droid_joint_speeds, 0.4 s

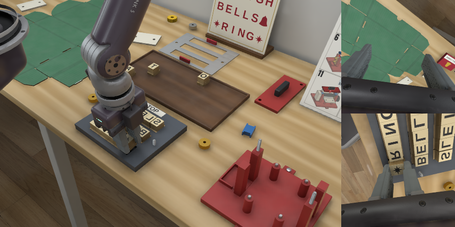R joints 42 48 46 115 -4 -37 76, 212 -312 844, 11 -5 -99, 91 -41 12, 23. L joints 1 22 33 89 0 37 -1, 459 198 1052, 0 0 -100, 0 100 0, 94. Torso joints 837. Base. Camera -277 -563 1396, 71 23 -66, 30 -95 -1

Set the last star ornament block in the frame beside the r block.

[-0.02, 0.05, -0.03, -0.05, 0.02, 0.09, 0.01, 1.00, 0.00, 0.00, 0.00, 0.00, 0.00, 0.00, 0.00, 0.00, 0.000, 0.000, 0.000, 0.000]
